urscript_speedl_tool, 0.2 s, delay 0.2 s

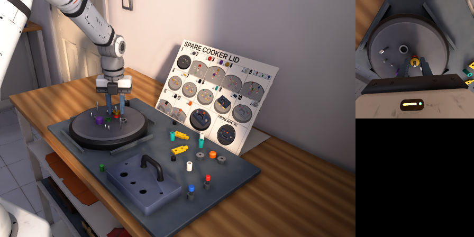R -199 478 914, -1 100 0, 100 1 4, 31. Base. Camera 557, 1 48 87, 100 -3 0

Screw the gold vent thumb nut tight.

speedl(in_tool([-0.004, -0.003, -0.002, 0.02, 0.00, -2.11]), a=5)
rq_move(184)
set_base([0.000, 0.000, 0.00])
